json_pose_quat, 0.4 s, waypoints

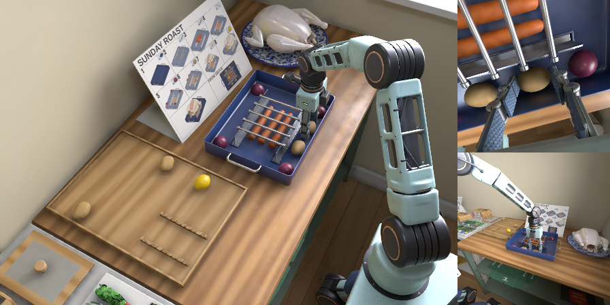R 403 -399 31, -6 -9 -99, 2 -100 9, 54. Base. Camera 130 609 1148, 31 -55 -78, -87 -49 0
{"arm": {"position": [0.403, -0.399, 0.031], "rotation": [0.043, 0.999, 0.010, -0.029], "gripper": 0.054}, "base": [0.000, 0.000, 0.000]}

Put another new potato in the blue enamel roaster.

{"arm": {"rotation": [0.041, 0.999, 0.010, -0.025], "gripper": 0.069}}
